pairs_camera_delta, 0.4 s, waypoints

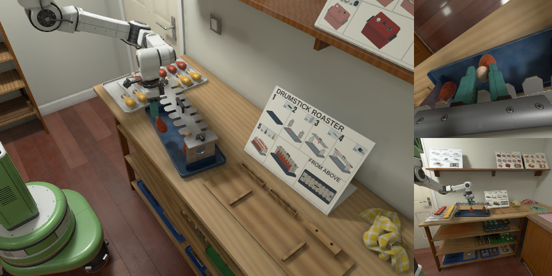R -209 -106 1328, 1 77 64, -25 -62 74, 23. Base. Camera 1905, 0 -73 -68

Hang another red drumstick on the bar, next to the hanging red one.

position x=+53 y=+54 z=-55 rotation rx=+2.9 ry=-8.0 rz=-6.3 grip=-6 | base forward=+0 left=+0 turn_left=+0.0
